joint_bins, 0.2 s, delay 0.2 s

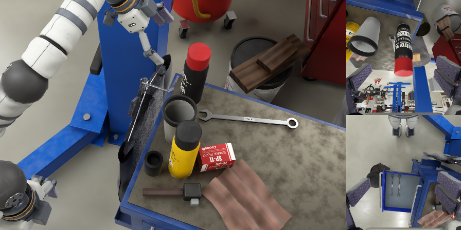R joints 169 2 66 63 -22 -107 57, 281 0 1201, 0 0 -100, 0 100 0, 120. L joints 156 0 -83 67 69 -88 -61, 419 501 1202, 59 7 -81, -11 99 0, 117. Torso joints 428. Camera 523 -158 2023, -4 49 -87, 97 21 7

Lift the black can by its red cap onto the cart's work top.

128 129 128 129 128 128 128 255 129 127 128 130 128 128 127 255 128
